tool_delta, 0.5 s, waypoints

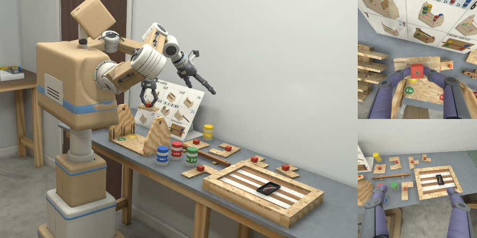R 117 393 1634, 58 73 36, 59 -7 -81, 126, tips 0 -74 146, 0 74 147. L -123 647 2229, 5 99 9, 89 0 -45, 19, tips 0 18 145, 0 -18 145. Base. Camera 1675, 2 31 95, 100 -7 0

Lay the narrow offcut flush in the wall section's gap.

R499505502500500500500 L499505499500500500485t500478489i500533483 B494396426
